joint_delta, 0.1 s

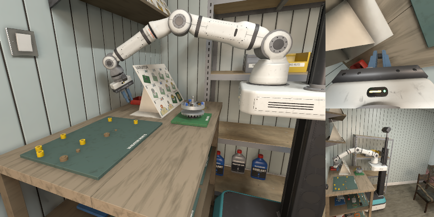R joints -13 69 51 -18 75 50, 732 88 922, -16 -34 -92, 47 80 -38, 13. Torso joints 603. Base. Camera 200 888 1117, 37 -89 -26, -93 -38 -2

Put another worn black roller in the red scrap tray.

R563497494548476632498
